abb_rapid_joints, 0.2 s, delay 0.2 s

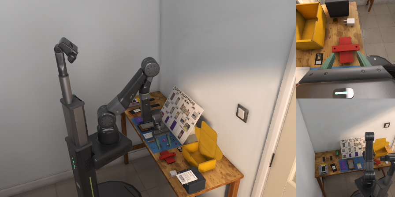R joints 29 50 127 -98 39 -5, 314 -289 67, -19 -61 -77, -96 29 0, 70. Torso joints 502. Base. Camera -641 -1240 1195, 57 66 -49, 75 -66 -1
MoveAbsJ [28.7,49.8,126.9,-98.1,39.4,-4.9], vmax, fine, tool0;
g_MoveTo 70.3;
Set_torso [501.6];
Set_base [0.0,0.0,0.0];

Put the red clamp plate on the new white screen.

MoveAbsJ [32.4,56.5,125.0,-107.4,40.4,2.2], vmax, fine, tool0;
